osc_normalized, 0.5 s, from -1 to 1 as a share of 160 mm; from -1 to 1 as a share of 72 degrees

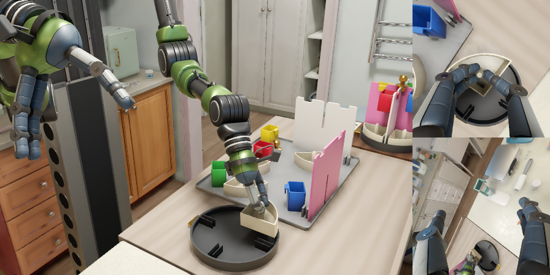R 631 -432 443, 65 -21 -73, -68 -59 -44, 126, tips 0 -75 146, 12 74 147, -12 74 147. L 650 -16 97, 27 21 -94, 57 -82 -2, 4, tips 0 11 145, 12 -11 146, -12 -10 147. Base. Camera 1049 -656 629, -60 68 -43, 76 65 -3

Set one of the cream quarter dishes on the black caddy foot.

[0.000, 0.000, 0.000, 0.000, 0.000, 0.000, -1.00, 0.000, 0.000, 0.000, 0.000, 0.000, 0.000, 0.000, 0.000, 0.000, 0.019, 0.013, -0.074, -0.012, 0.026, 0.009, 1.00, 0.000, 0.000, 0.000, 0.000, 0.000, 0.000, 0.000, 0.000, 0.000, 0.000, 0.000, 0.000]
